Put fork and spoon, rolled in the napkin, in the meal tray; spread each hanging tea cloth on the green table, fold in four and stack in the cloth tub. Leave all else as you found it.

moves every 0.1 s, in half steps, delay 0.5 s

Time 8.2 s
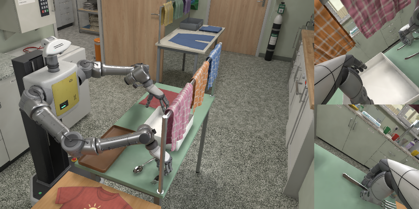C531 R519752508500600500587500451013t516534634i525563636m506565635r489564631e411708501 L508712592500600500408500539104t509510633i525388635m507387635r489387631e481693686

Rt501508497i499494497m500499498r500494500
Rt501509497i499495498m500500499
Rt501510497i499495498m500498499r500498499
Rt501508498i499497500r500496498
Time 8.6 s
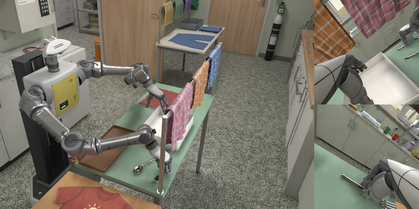C531 R519752508500600500587500451005t516537635i525558637m506559636r489558632e411708501 L508712592500600500408500539104t509510633i525388635m507387635r489387631e481693686

Rt500505499i499496499r500497499
Rt500504499i499497499r500501499
Rt500505499
R496500501t500507498i499497498m500499500
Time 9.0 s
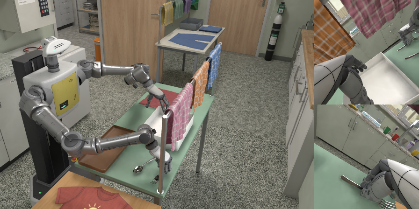C531 R519751508500600500587500451000t517539634i525554635m506558634r489554632e411707501 L508712592500600500408500539104t509510633i525388635m507387635r489387631e481693686

R496494501t500508498i499496498
R498490501t500504499i499496499
R497484499t500503499r500501500
R498480501t500504499i499496499e506498506
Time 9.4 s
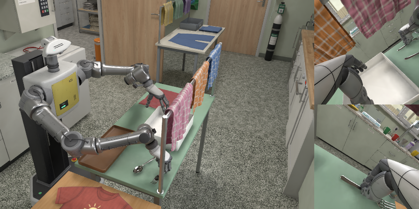C531 R519751508500600500587500451000t517541633i524553635m506556634r489553631e411707501 L508712592500600500408500539104t509510633i525388635m507387635r489387631e481693686

R498480501t500506498i499496498m500499500
R498482501t500508498i499496498
R497484499t500509497i499495497
R498486501t501509496m500499499
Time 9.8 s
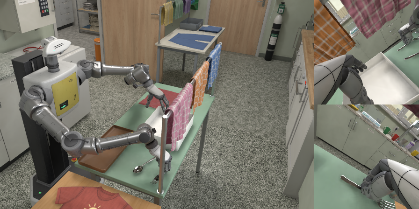C531 R519750508500600500587500451000t517543633i525554635m506555634r489554630e411707500 L508712592500600500408500539104t509510633i525388635m507387635r489387631e481693686

Rt501510496i498493497m500498499
Rt500502499i499497499m500501500r500501501
Rt499499501i500498500m500501501
Ri500498500
